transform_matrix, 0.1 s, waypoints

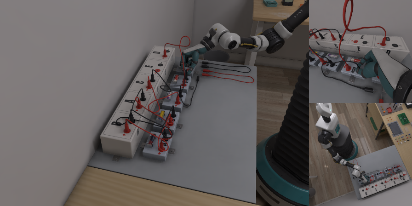R 630 -386 884, 52 40 -76, 63 -78 2, 0, tips 17 37 124, 17 55 125, 6 43 70, -10 40 62, -21 39 57. Base. Camera 1333 447 1576, -42 -66 -63, -84 55 -2
matrix: 0.579 0.631 0.516 0.630 0.490 -0.775 0.399 -0.386 0.652 0.021 -0.758 0.884; gripper: 0.000; thumb: 0.017 0.037 0.124; index: 0.017 0.055 0.125; middle: 0.006 0.043 0.070; ring: -0.010 0.040 0.062; little: -0.021 0.039 0.057
base: 0.000 0.000 0.000

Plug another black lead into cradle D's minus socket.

matrix: 0.576 0.647 0.500 0.618 0.501 -0.762 0.410 -0.396 0.646 0.014 -0.763 0.889; gripper: 0.011; thumb: 0.015 0.027 0.124; index: 0.015 0.067 0.125; middle: 0.006 0.043 0.073; ring: -0.010 0.041 0.065; little: -0.021 0.039 0.059
base: 0.000 0.001 -0.001
